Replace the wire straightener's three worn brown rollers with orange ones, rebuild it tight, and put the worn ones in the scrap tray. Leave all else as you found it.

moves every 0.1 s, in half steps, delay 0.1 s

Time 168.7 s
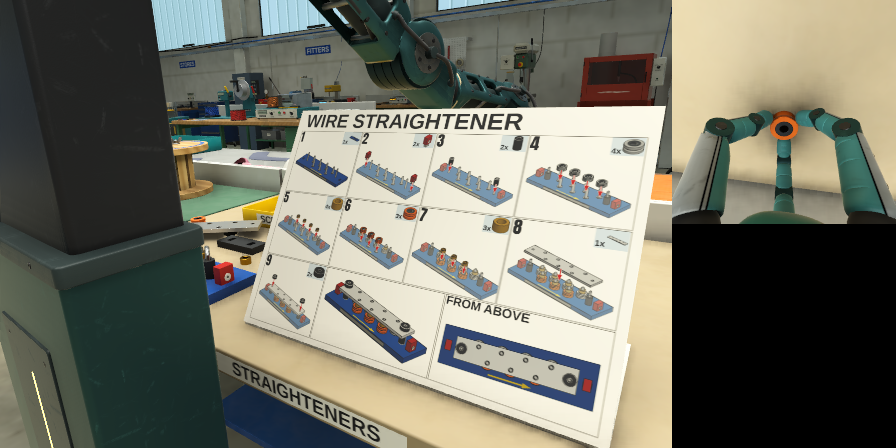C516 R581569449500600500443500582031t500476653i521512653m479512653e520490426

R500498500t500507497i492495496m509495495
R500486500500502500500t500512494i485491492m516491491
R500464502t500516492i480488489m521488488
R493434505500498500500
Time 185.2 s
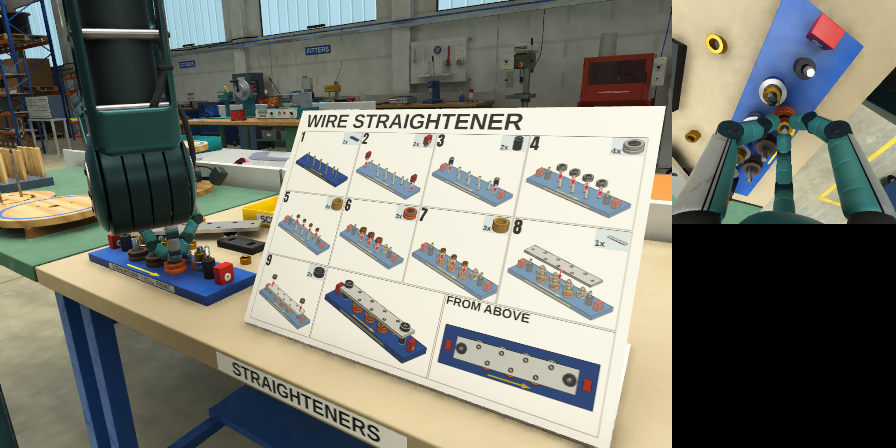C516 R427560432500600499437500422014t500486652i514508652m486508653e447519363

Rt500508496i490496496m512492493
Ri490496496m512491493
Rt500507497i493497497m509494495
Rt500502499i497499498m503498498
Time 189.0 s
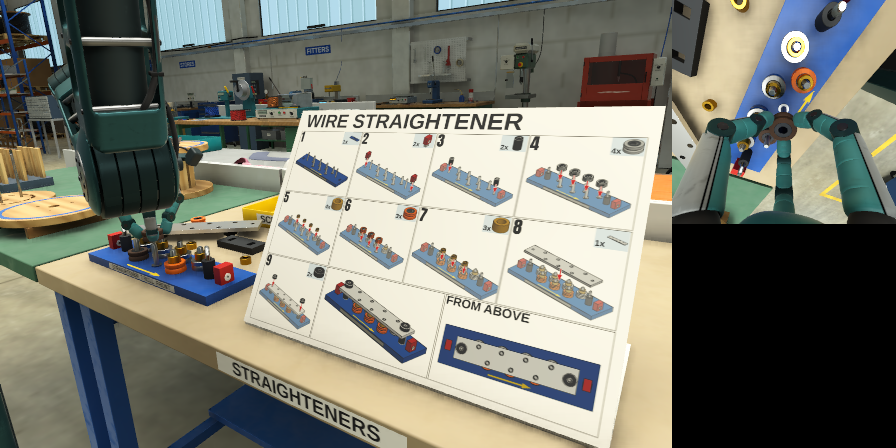C516 R417551441500600500436500423028t500477653i518511652m479512653e439518375

R587484546498536500500t500512495i489494495m515490493
R593496549498538500500m515490493
R595500551500540498500t500514495i487493494m517489492
R595500551502540498500t500515493i485492492m519488490
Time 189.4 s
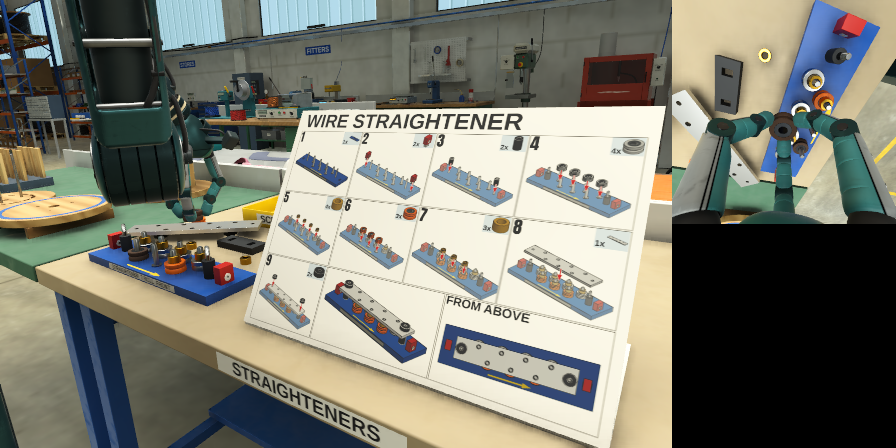C516 R434548450499600499419499441028t500477653i518511652m479512653e439517382

R595498551502540498500t500517492i483491491m521487488
R595500549500540498500
R595500551500540498500t500516493m521487489
R595500551500540498500m520487489
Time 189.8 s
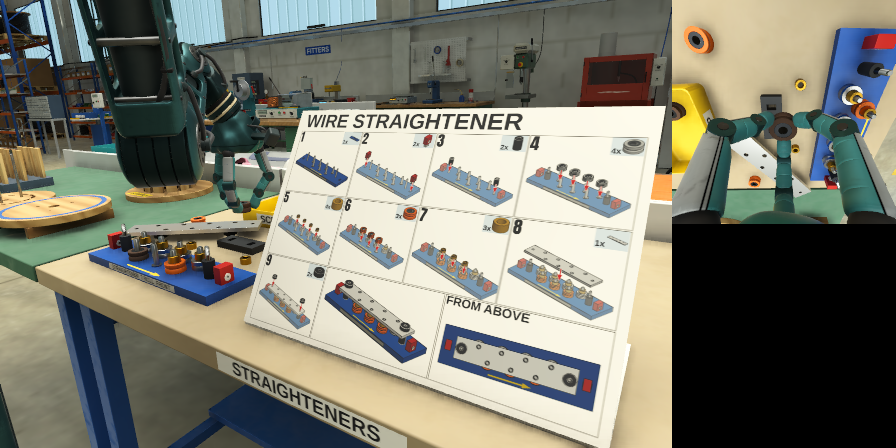C516 R453548460499600499406499466028t500478652i518510651m479512653e443514392

R595498551500540498500
R595498549500540498500
R595498549500540500500i484491492m520487489
R595500549502540500500m520487489
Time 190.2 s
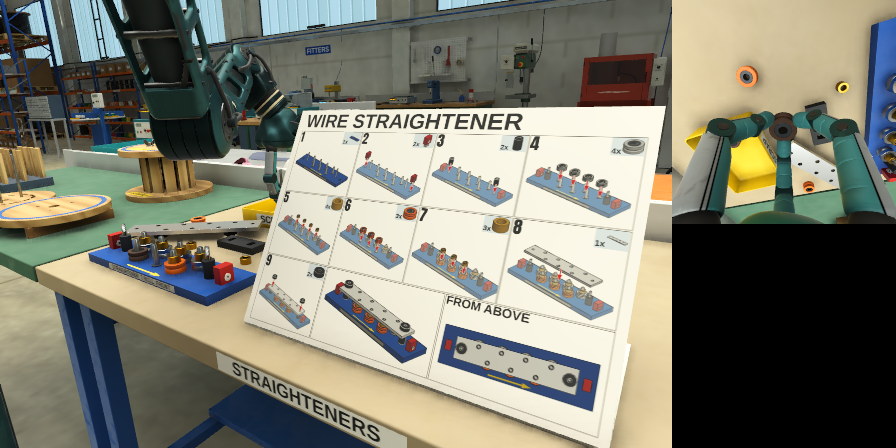C516 R473548470499600499400499494028t500478652i518510651m479512653e449508405

R595498551502540498500m520487489
R595498549500540498500m520487489
R596498545500540498500i484492492m520487489
R597500535500538498500i484492492m520486489
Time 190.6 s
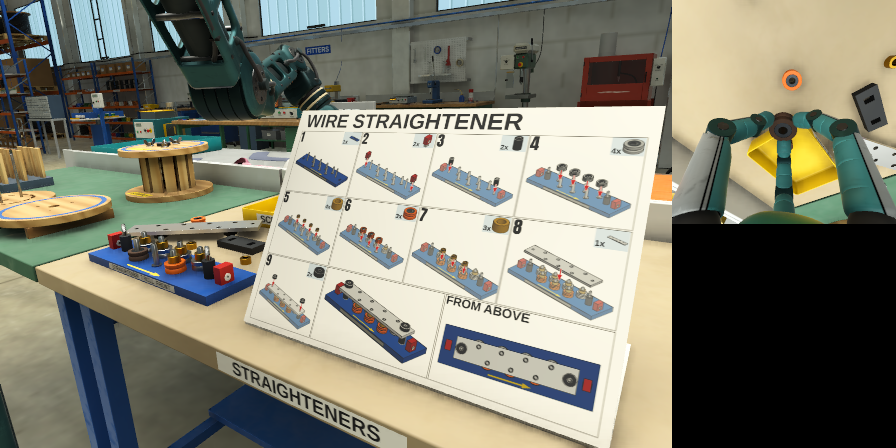C516 R493548480499600499403499522028t500478652i518510651m479512653e459497419

R600500509500538498500i484492492m520486489
R603498481502536500500i484492492m520486489
R596500454502534500500i484492492m520486489
R585500443500528500500t499514494i486494494m517488491
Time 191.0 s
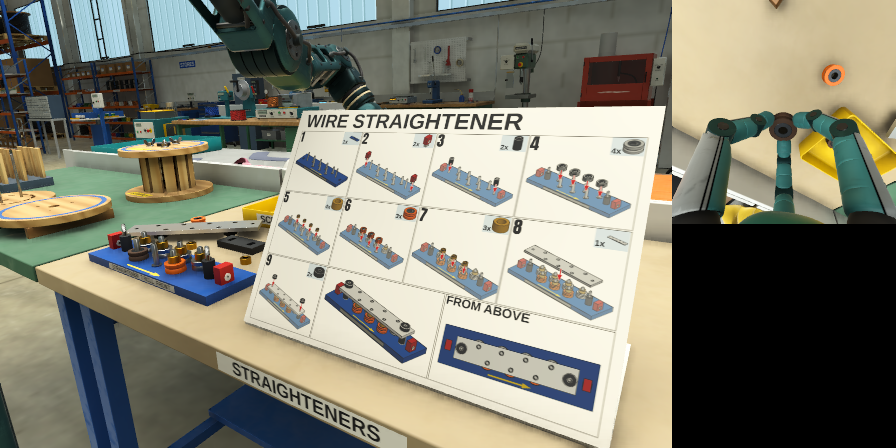C516 R513548481499600500412499547028t500478652i518510651m479512653e471483428

R560502448498520498500t499512495i489495495m514489492
R538504466500512498500i489495495m514489492
R516504484i488495495m516488492
R507500495500502500500i489495495m515488492
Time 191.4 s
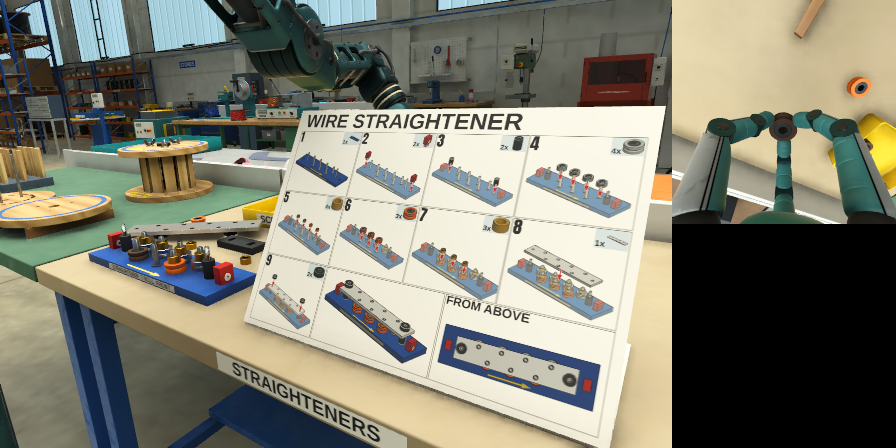C516 R525548472500600500419499558028t500478652i518510651m479512653e479484424

Rt499512495i489496495m515488492
Rt499512495i489496495m516488492
Rt499512495i489496495m516488492
Rt499512495i489496495m516488492
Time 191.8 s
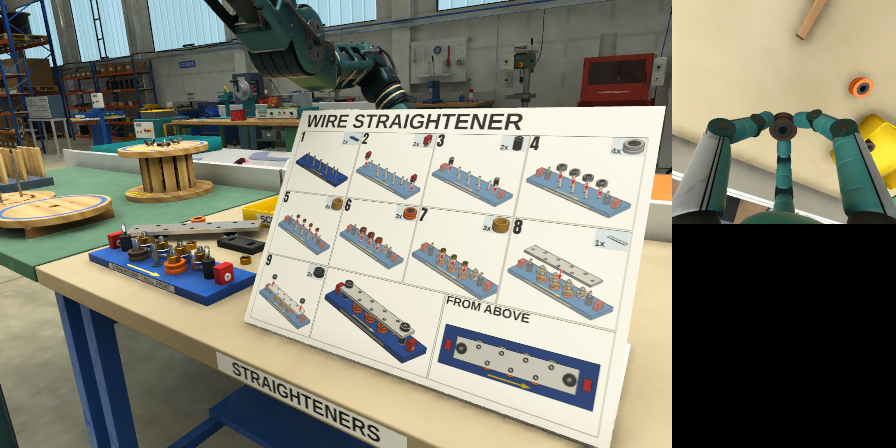C516 R525548471500600500419500559028t500478652i518511651m479512653e479484424

R498500502t499512495i489496495m516488492
Ri489496496m516488492
Ri489496496m516488492
Ri489496496m516488492
Rt499512495i489496495m516488491
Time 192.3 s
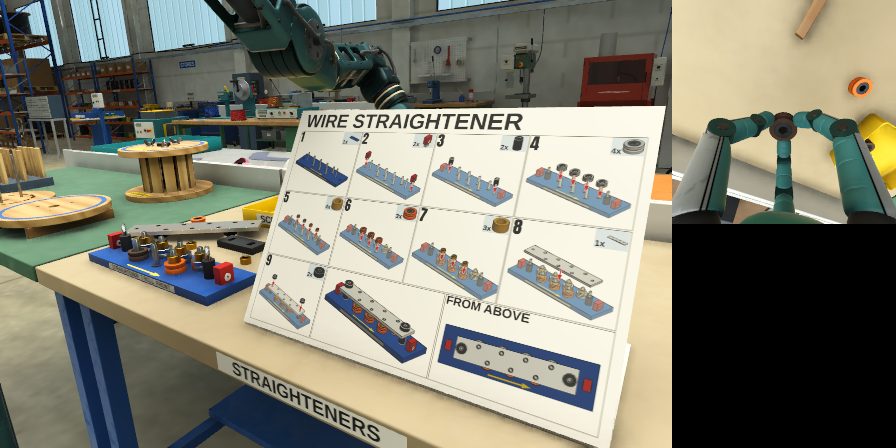C516 R525548472500600500419500559028t500478652i518511652m479512653e479484424

Rt499512495i489496495m516488491
Rt499512495i489496495m516488491 B501500504
Rt499512495i489496495m516488491 B503500515
Rt499512495i489496495m516488491 B506500532
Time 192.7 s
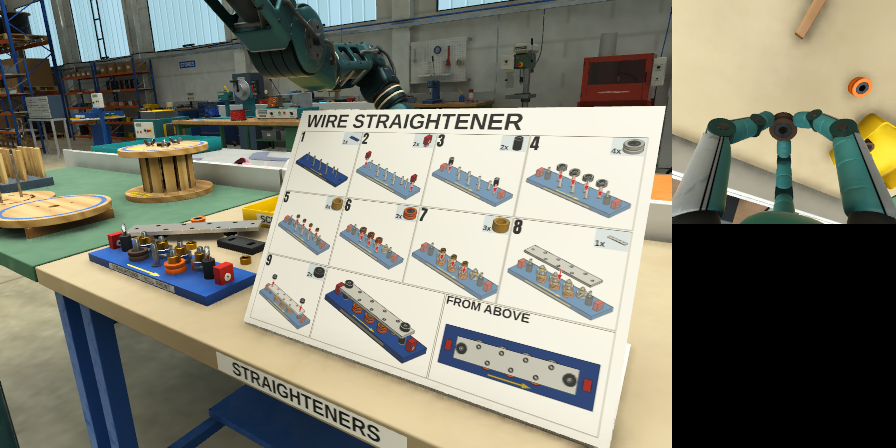C516 R524548472500600500419500558028t500478653i518511652m479512652e479484424

R498500502t499512495i489496495m516488491 B510500548
R496500504t499512495i489496495m516488491 B513501562
Rt499512495i489497495m516488491 B515501571
R498502504i489497496m516488492 B515501576
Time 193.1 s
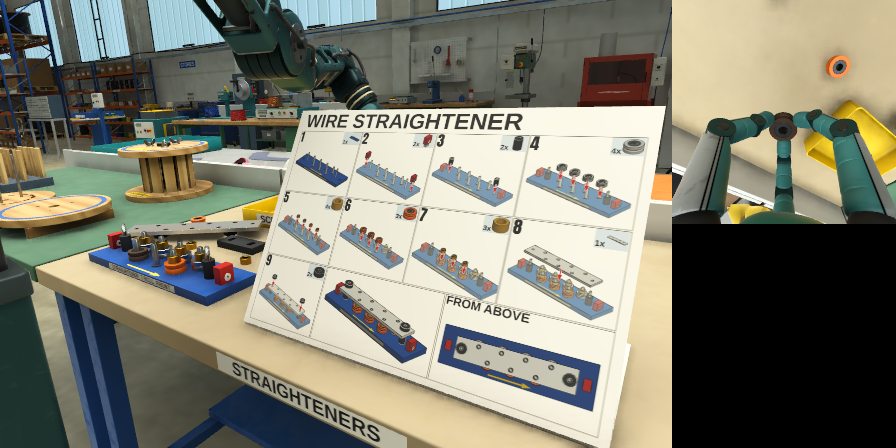C516 R509548487499600500411499546028t500478653i518511652m479512652e473484432

Rt499512495i489497496m516488491 B515501574
Rt499512495i489497496m516488491 B515501571
Rt499512495i489497495m516488491 B513501562
Rt499512495i489497495m516487491 B511501550
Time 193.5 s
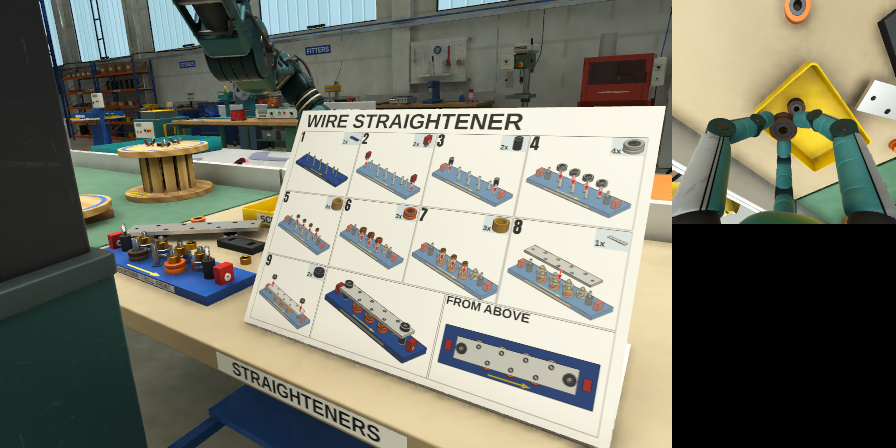C516 R484548504500600500404500527028t500478652i519511652m479512652e459484443

R502498498t499512495i489497496m516487491 B507500534
Rt499512495i490497496m517487491 B504500517
R504498496t499512495i490497496m517487491
Rt499512495i490497496m517487491
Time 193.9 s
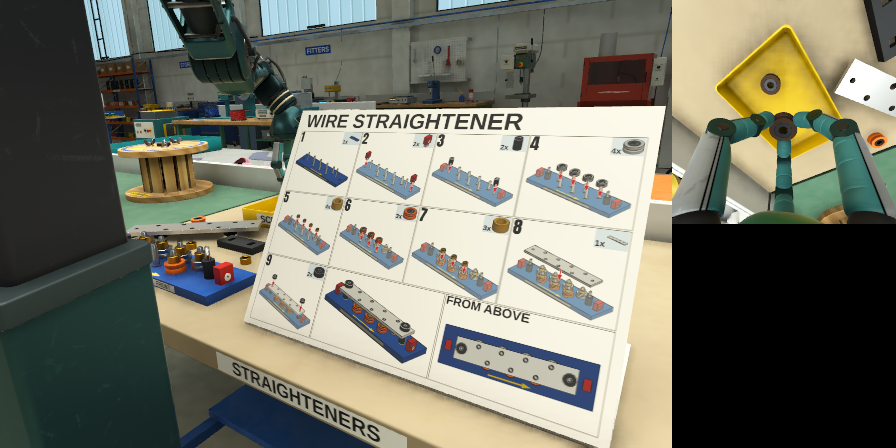C516 R472548510500600500402500519028t500478653i519511652m479512652e451484448

Rt499512495i490497496m516487491
Rt499512495i490497496m516487491
Rt499512495i490497496m517487491
Rt499512495i490497496m517487491
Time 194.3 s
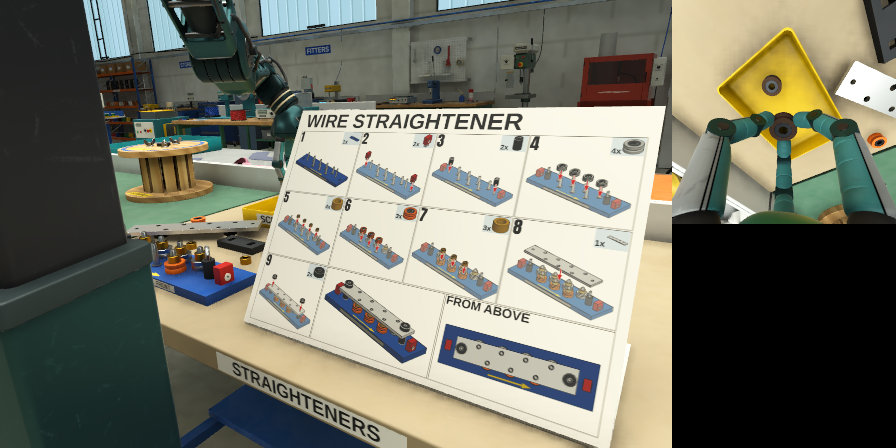C516 R473548510500600500402500519028t500478653i519511652m479512652e452484448

Rt499512495i490497496m517487491
Rt499512495i490497496m516487491
Rt499512495i490498496m516487491
Rt499512495i490498496m517487491
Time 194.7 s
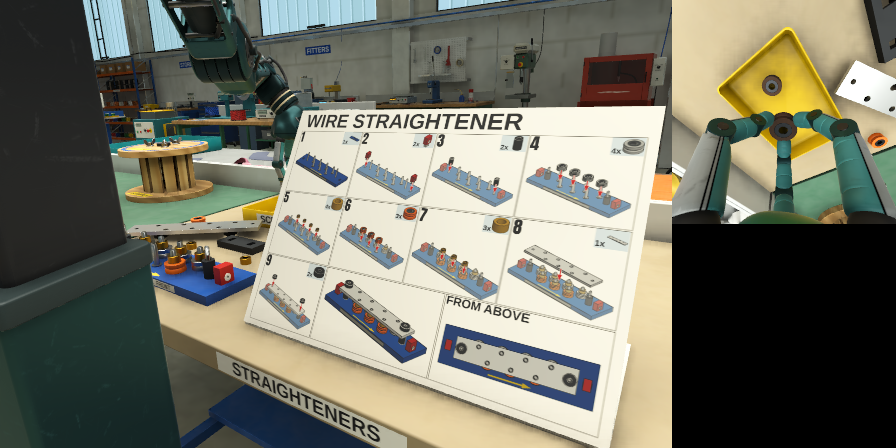C516 R473548510500600500402500519028t500478653i519511652m479512652e452484448

R500500500500496500500t499512495i490498496m517487491
R500500500500484500500t499512495i490498496m517487491
R498500500500466500500t499512495i490498496m516487491
R496500498500444500500t499512495i490498496m516487491
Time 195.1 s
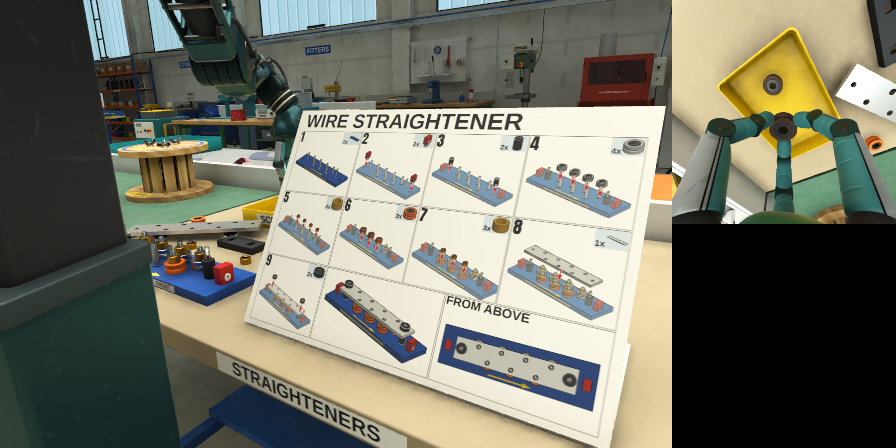C516 R473548510500600500401500512028t500478652i519511652m479512652e452485447

R496504498500430500500t499512495i489497496m517486491
R496518498500430500500t499512495i489497496m518486491
R498528500500444500500t499514494i487496494m519485489
R498532500502468500500t499515493i484495493m521484488
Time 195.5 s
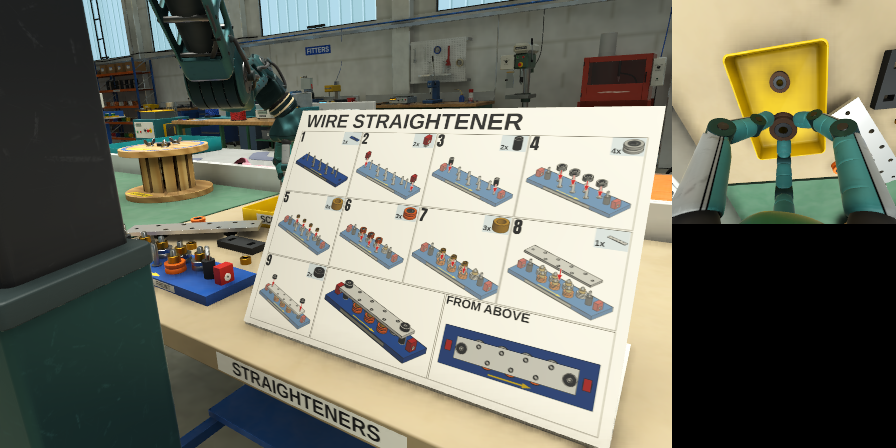C516 R472550510500600499406499467028t500478652i519511652m479512653e451494439

R500526500502488500500t499515494i485496494m519485489
Rt499512495i490498496m514488492
Rt499512495i490499496m514488492
Rt499512495i490499496m515487491
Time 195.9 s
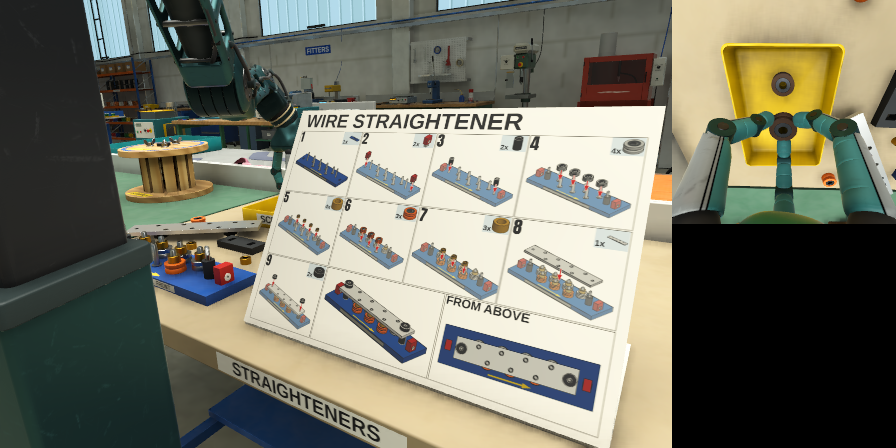C516 R472555510500600500409500458028t500478653i518511651m479512653e452497436

Rt499512495i490498496m517486490
R500506500t499512495i490498496m517486490
R502520498t499512495i490498496m516487491
R504534498t499512495i490499496m516487491
R502546498t499512495i490499497m516487491
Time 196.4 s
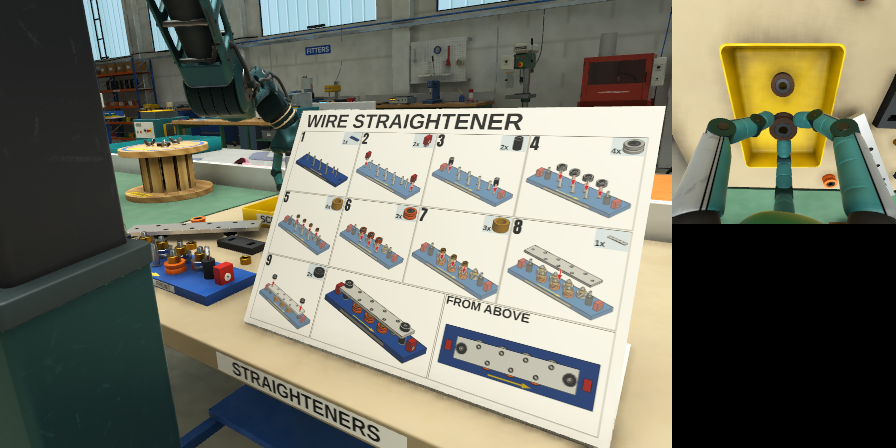C516 R472556509500600500409500458028t500478653i519511651m479512653e452497436

R500548500t499512495i490499497m516487491
R500544500t499512495i489498496m517486490
R500532500t499514494i486497495m519485489
R500518500t499515493i484496493m521484487
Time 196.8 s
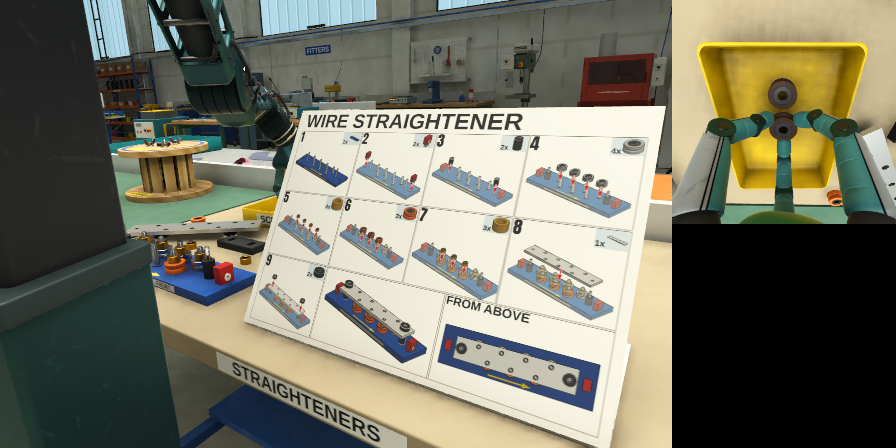C516 R472566509499600500409499458028t500478653i519511652m479512653e452496437

Rt499515494i485496494m519485489
Rt499511495i490499496m514488492
Rt499511495i490499496m514488492
Ri490499497m515487492
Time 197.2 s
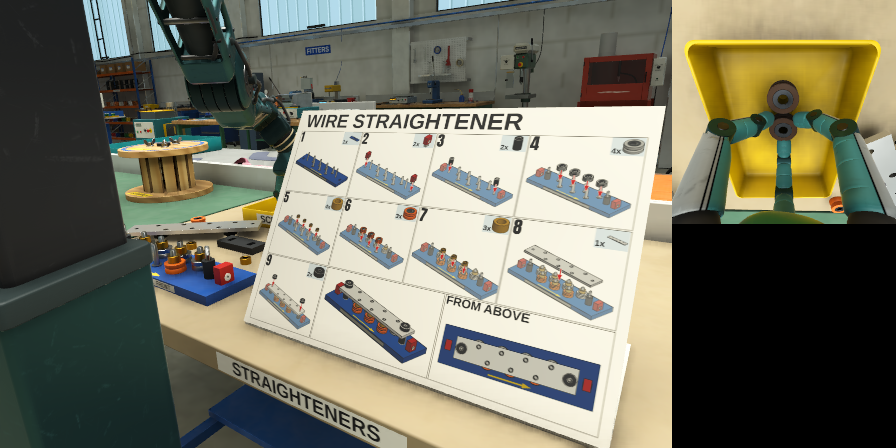C516 R472568509500600500409500458028t500478653i518511652m479512652e452495438

Rt499512495i490499496m517486490
R502500500t499512495i490499496m517486490
Rt499512496i490499497m516486491
Rt499512495i490499496m515487491
